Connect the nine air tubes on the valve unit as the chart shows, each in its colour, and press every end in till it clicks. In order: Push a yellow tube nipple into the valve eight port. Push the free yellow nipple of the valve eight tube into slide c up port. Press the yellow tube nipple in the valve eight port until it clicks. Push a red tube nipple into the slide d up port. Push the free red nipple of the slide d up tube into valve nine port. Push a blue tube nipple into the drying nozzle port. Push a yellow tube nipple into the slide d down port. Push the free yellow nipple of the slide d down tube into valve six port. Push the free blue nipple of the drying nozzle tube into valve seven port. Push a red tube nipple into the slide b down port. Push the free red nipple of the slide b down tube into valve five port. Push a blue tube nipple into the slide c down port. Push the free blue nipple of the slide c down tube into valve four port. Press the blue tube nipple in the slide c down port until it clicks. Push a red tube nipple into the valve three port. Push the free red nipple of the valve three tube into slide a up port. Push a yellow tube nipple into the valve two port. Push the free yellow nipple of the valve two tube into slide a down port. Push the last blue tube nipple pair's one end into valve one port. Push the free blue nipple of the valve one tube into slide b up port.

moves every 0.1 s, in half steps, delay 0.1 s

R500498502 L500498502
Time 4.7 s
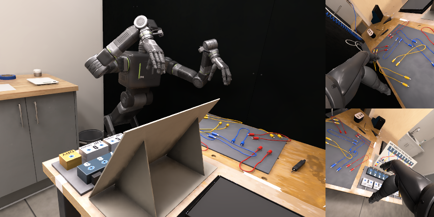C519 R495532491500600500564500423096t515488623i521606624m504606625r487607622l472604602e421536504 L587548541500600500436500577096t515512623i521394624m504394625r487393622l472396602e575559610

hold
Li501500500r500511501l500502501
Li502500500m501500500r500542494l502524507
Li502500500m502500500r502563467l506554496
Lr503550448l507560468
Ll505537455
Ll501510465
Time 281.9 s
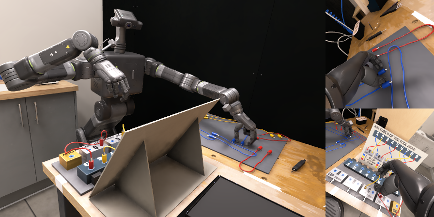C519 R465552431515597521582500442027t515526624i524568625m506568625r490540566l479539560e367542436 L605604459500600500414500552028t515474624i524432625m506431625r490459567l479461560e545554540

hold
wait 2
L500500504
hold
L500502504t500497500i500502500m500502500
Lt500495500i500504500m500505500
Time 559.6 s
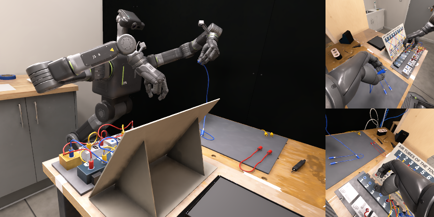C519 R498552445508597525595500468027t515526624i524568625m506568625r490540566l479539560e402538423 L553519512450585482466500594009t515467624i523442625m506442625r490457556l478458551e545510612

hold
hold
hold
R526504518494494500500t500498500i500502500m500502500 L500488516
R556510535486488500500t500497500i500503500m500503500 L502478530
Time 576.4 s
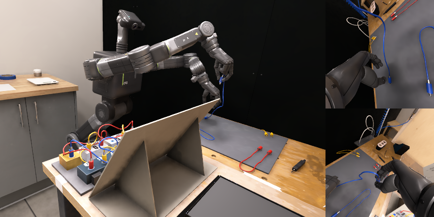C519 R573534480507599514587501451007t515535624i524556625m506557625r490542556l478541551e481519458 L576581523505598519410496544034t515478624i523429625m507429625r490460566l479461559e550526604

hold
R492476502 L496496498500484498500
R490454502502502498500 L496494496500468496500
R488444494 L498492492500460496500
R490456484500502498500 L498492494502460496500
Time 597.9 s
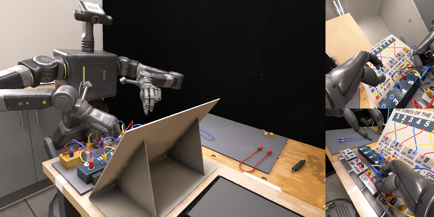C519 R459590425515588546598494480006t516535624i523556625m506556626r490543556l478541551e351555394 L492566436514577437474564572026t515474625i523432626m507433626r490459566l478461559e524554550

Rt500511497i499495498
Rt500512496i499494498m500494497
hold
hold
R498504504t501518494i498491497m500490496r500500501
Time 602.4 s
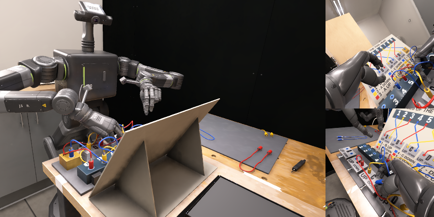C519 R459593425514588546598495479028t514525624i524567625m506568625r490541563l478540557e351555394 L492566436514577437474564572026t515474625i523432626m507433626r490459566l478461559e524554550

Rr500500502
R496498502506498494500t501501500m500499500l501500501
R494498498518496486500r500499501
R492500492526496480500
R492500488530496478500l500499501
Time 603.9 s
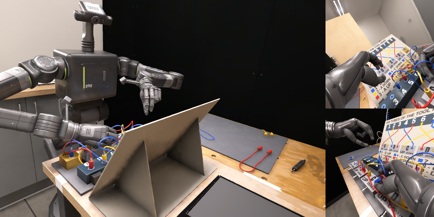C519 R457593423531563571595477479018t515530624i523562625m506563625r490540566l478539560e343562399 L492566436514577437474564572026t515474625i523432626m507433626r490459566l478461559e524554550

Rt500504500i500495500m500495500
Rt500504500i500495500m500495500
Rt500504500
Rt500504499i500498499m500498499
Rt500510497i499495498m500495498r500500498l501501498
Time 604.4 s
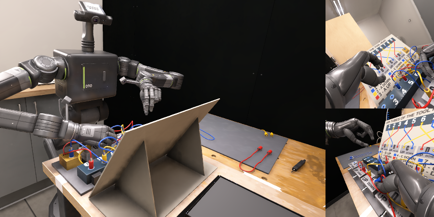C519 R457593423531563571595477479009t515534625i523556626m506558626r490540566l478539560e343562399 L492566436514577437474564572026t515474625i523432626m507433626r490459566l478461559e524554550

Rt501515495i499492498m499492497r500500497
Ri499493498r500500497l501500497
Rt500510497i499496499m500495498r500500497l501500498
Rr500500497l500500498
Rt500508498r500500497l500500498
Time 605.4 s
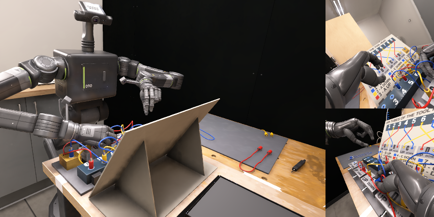C519 R457593423531563571595477479006t515535624i524554625m507557626r490541558l478541553e343562399 L492566436514577437474564572026t515474625i523432626m507433626r490459566l478461559e524554550

R504494508484500516500t501519493i498492497m499490496r500501499e514470488
R506494510480500520500l500501499e520466486
R506496510478500520500r500501498
R506496510478500520500l500501499
R506498510478500520500t501519493i498492497m499489495
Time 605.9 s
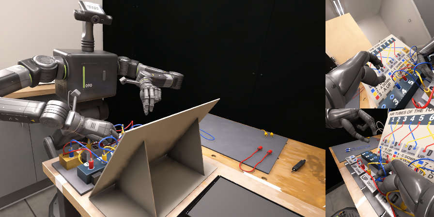C519 R458592424521576561598488482004t516537624i524553625m506558626r490543557l478542552e346556396 L492566436514577437474564572026t515474625i523432626m507433626r490459566l478461559e523554550

R508498510478500520500t502521492i498491496m499488494
R508500510480500520500t502523490i497490495m499486493
R508502508488500520500t502524489i497489495
R506506506494500518500t502524490i497490496
R504510508490500510500
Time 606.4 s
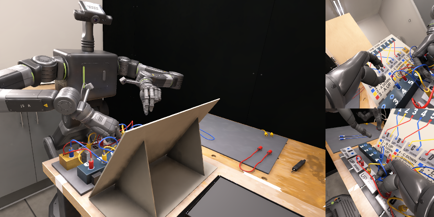C519 R459592425507587550598503482001t517539623i524552624m504558626r490543556l478542551e354553393 L492566436514577437474564572026t515474625i523432626m507433626r490459566l478461559e523554550

R500510510484498502500
R494512512486498492500
R490514510492498482500
R488518504504498480500
R488520498514498484500
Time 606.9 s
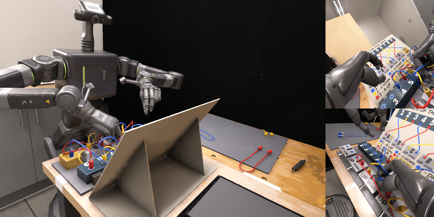C519 R459592425512590542598495482000t518540623i523553625m504558626r490543556l478542551e354553393 L491566437514577437474564572026t515474625i523432626m507433626r490459566l478461559e523554550

R494520494522500494500
R502518494524500506500
R508516498518498518500
R510514500508498524500
R510514506494498524500
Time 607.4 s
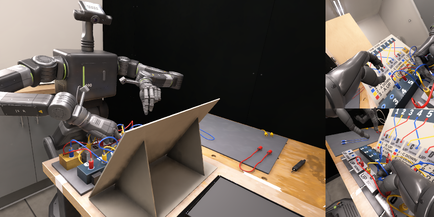C519 R459593424511582556598499482000t519540623i523553625m504558626r490543556l478542551e351555394 L491566437514577437474564572026t515474625i523432626m507433626r490459566l478461559e523554550

R508514510484498518500e536490492
R502514512482498506500e512486494
R496514512484500494500e492496500
R494518508494500490500e480506504
R494520504504500490500
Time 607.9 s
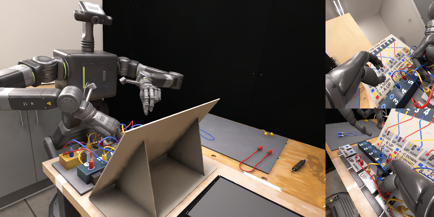C519 R460593425506588546598503482000t519541623i523553625m504558626r490543556l478542551e356552393 L491566437514577437474564572026t515474625i523432626m507433626r490459566l478461559e524554550

hold
hold
R498518506500498502500
hold
hold
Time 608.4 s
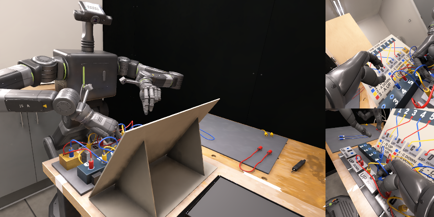C519 R459593425510587549598499482000t520541623i524553625m504558626r490543556l478542551e353553393 L491566437514577437474564572026t515474625i523432626m507433626r490459566l478461559e524554550

hold
hold
hold
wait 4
R502516504502500512500
R506516504502500522500
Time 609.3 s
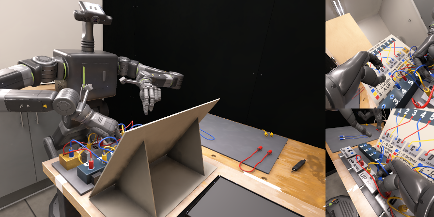C519 R459593425510587549598499482000t520541623i524553625m504558626r490543556l478542551e353553393 L491566437514577437474564572026t515474625i523432626m507433626r490459566l478461559e524554550

R508516508492498522500
R504516514480498514500
R496516514476498498500t498519491
R490518514480498484500t497514495i498491497m502489495
R484518510490498474500t496508497i499494498m502492496r500500501l501499501
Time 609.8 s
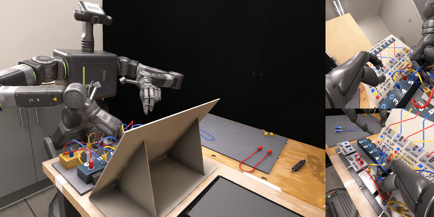C519 R460593425501592540598507482000t521542623i524553625m504557626r490543556l478542551e359551392 L492566437514577437474564572026t515474625i523432626m507433626r490459566l478461559e524554550

R480520506502496470500t495502500i499497499m502494498r500499502l501499502
R482522502516496474500t495504499i498496499m500493497r500499503l501499503
R488518494524498482500
R494518488530498494500t497509497i499496498m500491496
R498518486532498504500t498510497i499495498
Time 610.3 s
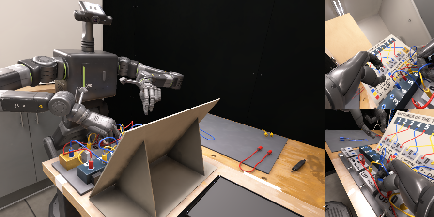C519 R458594426521587544597485483002t519539624i523552625m506559626r490542559l479541554e347553395 L491566437514577437474564572026t515474625i523432626m507433626r490459566l478461559e524554550

R504516486528498516500t498511496m499490496
R508514488520498526500t498513495i499495498
R512514492508498534500
R514514498496498534500t498515494i499495498m499489496l500500499e554486485
R512514504484498530500t498517494r500500499e552480487
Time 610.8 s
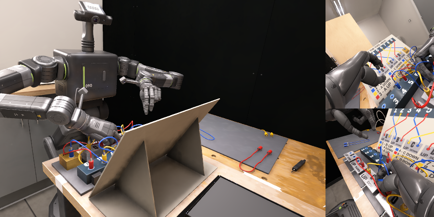C519 R459593424510578561599501483001t519538624i523550624m507557625r490542559l479541554e353555394 L491565437514577437474564572026t515474625i523432626m507433626r490459566l478461559e524554550

R508512508476498524500t498519493
R502510512470498512500t498520492i499496498m499491497l500500499
R496510514470498498500
R490512512482498484500t497522491i498495497m499490496r499501499l500501499
R486514506496498478500
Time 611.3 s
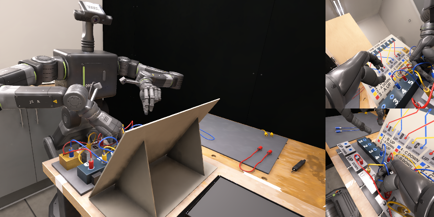C519 R460594425498590544598511482000t521538624i523549624m506555624r490542559l478541553e361550392 L491566437514577437474564572026t515474625i523432626m507433626r490459566l478461559e523554550

R488516502510500482500t497523490i498493497m499489495r500501498l500501499
R492518498516500490500
R494516498514500498500
R496516500
hold
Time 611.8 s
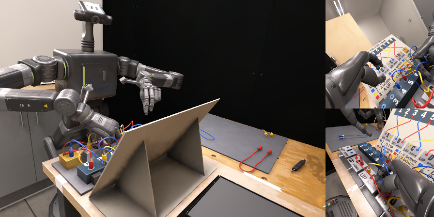C519 R459594425510587548598499482000t521539624i523550624m506555624r490543557l478542552e353551393 L492566437514577437474564572026t515474625i523432626m507433626r490459566l478461559e524554550

hold
R496506502
R496498502
R496498502
hold
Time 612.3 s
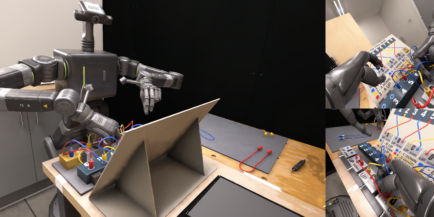C519 R459593425509587548598500482000t521539624i523550624m506555625r490543557l478542552e353551393 L492566437514577437474564572026t515474625i523432626m507433626r490459566l478461559e524554550

hold
R500494506488500506500
R504492508476500512500
R506490510468500514500t497519492i498493497m500489495r499500499l500500499
R506492506468500514500t496515494i499495498m500491496
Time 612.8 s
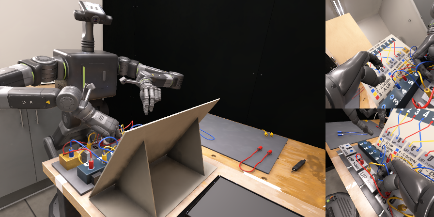C519 R459593425505591542598502482000t521540623i523550624m506555625r490543557l478542552e356550392 L492566436514577437474564572026t515474625i523432626m507433626r490459566l478461559e524554550

R504494506470500512500
R502496506474500512500t496516494
R500500504482500508500
hold
R500502502t496513495i499496498m500492496
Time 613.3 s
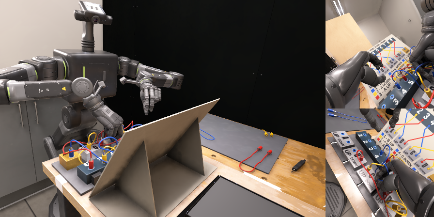C519 R460592425495598520598509480000t521539624i523550624m506555625r489543556l478542551e364547391 L492566436514577437474564572026t515474625i523432626m507433626r490459566l478461559e524554550

Rt495510496i499497499m500494497
hold
hold
hold
L494504500496498492500
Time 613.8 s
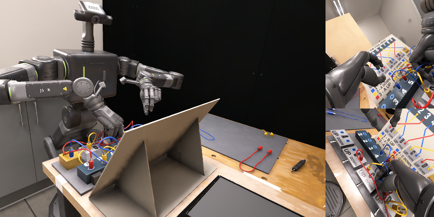C519 R460593425495598519598509480000t520539624i523550624m507556625r489543556l478542551e365547391 L492566436514577437474564572026t515474625i523432626m507433626r490459566l478461559e523554550

L486510496490496482500
L478516492488496476500
L478516492486494472500
Rt498512496i499496498m499493497 L478516492486492470500e486538470
Rt498515495i499495498m499492497 L478516492486494472500
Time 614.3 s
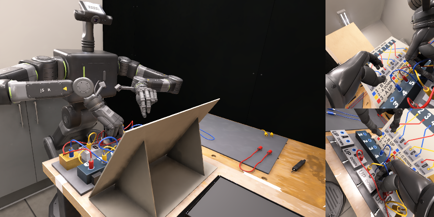C519 R460593425495598519598509481000t519539623i523550624m507555625r489543556l478542551e365547391 L489568435527568432482573566026t515474625i523432626m507433626r490459566l478461559e521561546

Rt498517494i498494498m499491496 L480514492488494476500
Rt499519492i498492497m499490495 L484512494490494480500
Rt499521491i498490496m499488494 L488510496492496484500
Rt499522490i498489495m499487494 L492508498494498486500
L494504500
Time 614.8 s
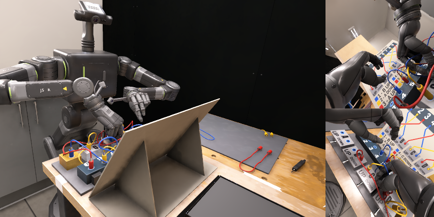C519 R460593425495598519598509481000t520541624i523551625m506554625r489543556l478542551e365547391 L485572433543554428494581558026t515474625i523432626m507433626r490459566l478461559e518569540

hold
Rt500520491i496488495
hold
hold
Ri497486494
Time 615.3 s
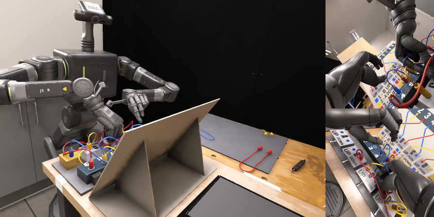C519 R460593425495598519598509480000t517545623i523553626m506545621r489543556l478542551e365548391 L484572432545552427497582557026t515474625i523432626m507433626r490459566l478461559e517570539

hold
hold
R500496506
R500496510t501517492i497487495m500497499
R500494510t500509496i498494497m500504501r500500502l501500501
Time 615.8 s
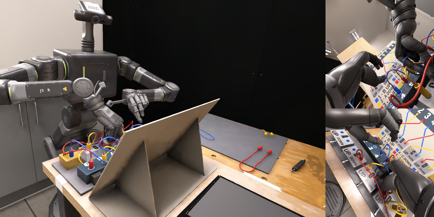C519 R460593425495598519598509480000t517545623i524552626m506545621r489543556l478542551e365547391 L485572432545552427497582557026t515474625i523432626m507433626r490459566l478461559e517570539

R500494508t498492500i500507499m500515503r501498506l501498505
R500494506t497479502i500512500m501522503l501498507
Ri501513501m501516503r500498507l501498506
Rt499486501i500512500m500512501l500499504
Ri500508500l500500502
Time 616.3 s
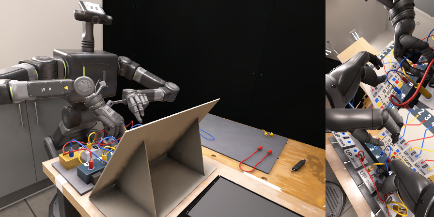C519 R460592426495598519598509481020t515529624i524563626m507565625r490540562l479539557e366547391 L485572432545552427497582557026t515474625i523432626m507433626r490459566l478461559e517570539

Ri499506499r500500502
hold
Ri500502500
hold
hold
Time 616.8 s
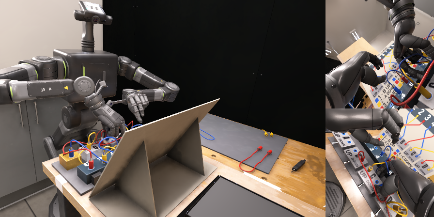C519 R460592426495598519598509481033t515524624i523572625m506571625r490540566l478539559e366547391 L485572432545552427497582557026t515474625i523432626m507433626r490459566l478461559e517570539

R498496500508502502500
R494494498516504502500i500499500
R490494496524504502500
R490494494528504504500i500499500
R490494492532506504500i500499500
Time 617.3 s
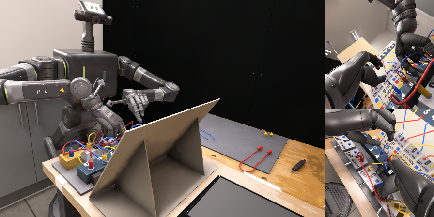C519 R459592426494595531597513480032t515524624i524571625m506571625r490540566l478539559e363548391 L485572432545552427497582557026t515474625i523432626m507433626r490459566l478461559e517570539

R490496490534506504500
R492498490534506504500
R492498488534506504500
R494500490532506504500
R496502488532506504500
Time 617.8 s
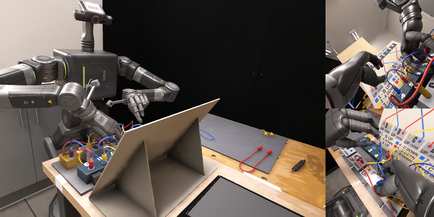C519 R457591423494581558595522480032t515524624i524570625m506571625r490540566l478539559e359550392 L485572432545552427497582557026t515474625i523432626m507433626r490459566l478461559e517570539

R496504492526506504500
R496504492522504502500
R498500498512502500500
R500498500
hold
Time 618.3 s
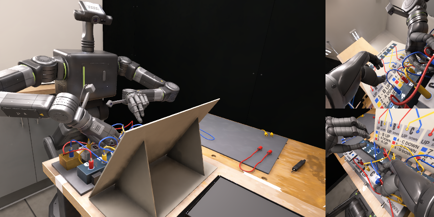C519 R456591422495569572594527481032t515524624i524570625m506571625r490540566l478539559e357553393 L485572432545552427497582557026t515474625i523432626m507433626r490459566l478461559e517570539

hold
R498500502506502498500t500501500m500499500
R496500502512504496500t501507499i500497499m500497499r500500498l501500499
R494500500514506494500t501512498i499494499m500494499r500500497l501500497
R494500500514506494500t501513497i499493499m500494498r500500497
R496500500m500495499r500500497l501500497
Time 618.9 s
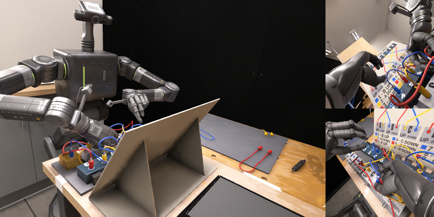C519 R455592422499563577595525481019t516532623i523566624m506566624r490540564l479539557e355554393 L485572432545552427497582557026t515474625i523432626m507433626r490459566l478461559e517570539

Rt500502500r500500497
Rt499497502m500500501r500500497l500500498
Rt499495502i501501501r500500497l500500498
Rt500502500i500498500m500498500r500501498l500501498
Rt501509497i500495499m500495499
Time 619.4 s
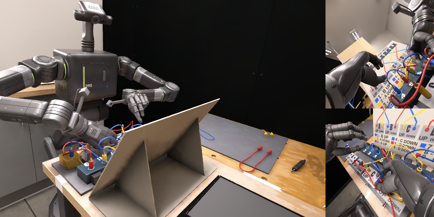C519 R455592421500561579595525480015t516534623i523563625m506564624r490540560l479540554e354555394 L485572432545552427497582557026t515474625i523432626m507433626r490459566l478461559e517570539

Rm500495499r500501498l500501498
Rt500507498i500496499m499495499
Rr500501498
Rl500501499
Rt500507498i500498500m500495498r499501499
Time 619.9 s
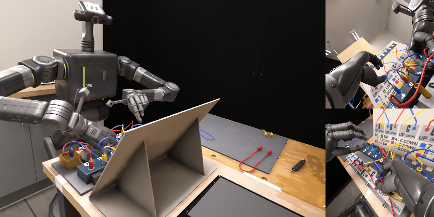C519 R455592421500561579595525480006t516539622i523558623m506561624r490541557l479541552e354555394 L485572432545552427497582557026t515474625i523432626m507433626r490459566l478461559e517570539

Rr499501499
Rr500502499
Rt500507498i499498500m500494498
hold
R502494506494500496500
R504488510484500492500t500508497i500497499m500493498
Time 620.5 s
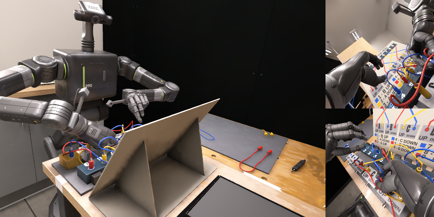C519 R455592421500561579595525480005t516539622i523557624m506561625r490543556l478542551e354555394 L485572432545552427497582557026t515474625i523432626m507433626r490459566l478461559e517570539

R506484512476500490500t500504499i500499500m500495499
R506482514470500488500
R506484516468498488500
R506486516466498488500t499506499m500495498e494480498
R506488514466500488500e494480498
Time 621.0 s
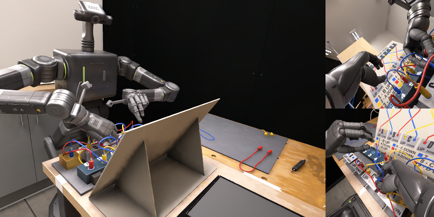C519 R457589423506576565596513477006t517538623i523556624m506561625r490543556l478542551e352552394 L485572432545552427497582557026t515474625i523432626m507433626r490459566l478461559e517570539

R504488514468500486500
R502492514468498486500
R502492514468498488500t500507498i500498500m500494498
R504494512472500488500
R504494510476500490500
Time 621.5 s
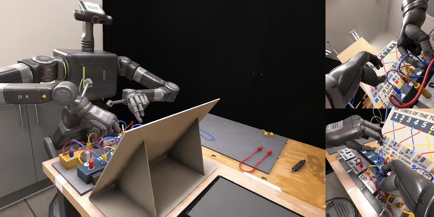C519 R458588425514590540597495477005t516538624i523556624m506561625r490543556l478542551e351549393 L485572432545552427497582557026t515474625i523432626m507433626r490459566l478461559e517570539

R502496508482500492500
hold
hold
hold
hold
hold
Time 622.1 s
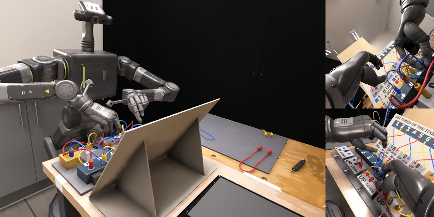C519 R459588426520594529597487478005t517538624i523556625m506561626r490543556l478542551e351549393 L485572432545552427497582557026t515474625i523432626m507433626r490459566l478461559e517570539

R500500502
hold
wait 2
R496502508490500498500
R494506514482502496500
R496506512
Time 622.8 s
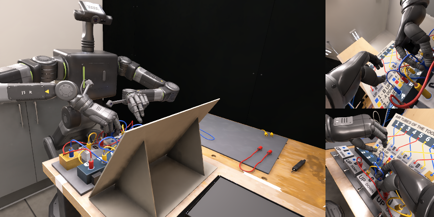C519 R459588426520594527596486478005t517538624i523556625m506561626r490543556l478542551e351549393 L485572432545552427497582557026t515474625i523432626m507433626r490459566l478461559e517570539

R500504508494500498500
hold
R500500504
hold
hold
R500500502
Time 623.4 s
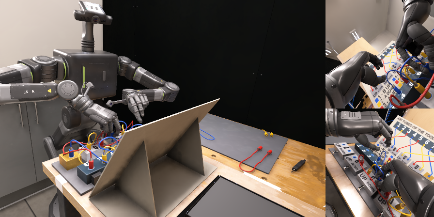C519 R458590427522596520596483478005t517538624i523556625m506561626r490543556l478542551e351550394 L485572432545552427497582557026t515474625i523432626m507433626r490459566l478461559e517570539

R500504502
R500506502
R500504502
R500504502
R500504502t499508497i500497499m500493497
